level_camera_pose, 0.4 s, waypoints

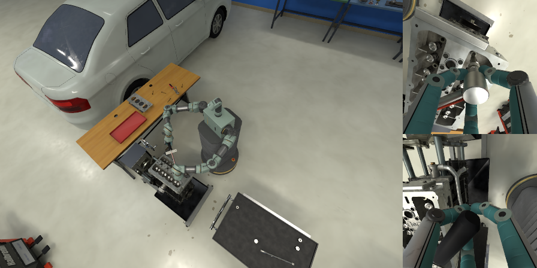R -473 1559 775, -19 96 -20, 91 25 34, 4, tips 0 -8 145, 9 5 147, -12 0 146. L -329 1519 396, -10 99 -10, 35 -6 -94, 15, tips 0 24 146, 10 -5 145, -11 -3 146. Base. Camera 2515, -7 87 49, 100 9 0
R382890444481596480591525534004t500500500i500500500m500500500 L418880349490599490535494406015t500500500i500500500m500500500 B500500500

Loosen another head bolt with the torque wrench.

R410893450481597483598521507002t500509497m498493500 L419879349491599490509491401028t501465479i472524472m529524470
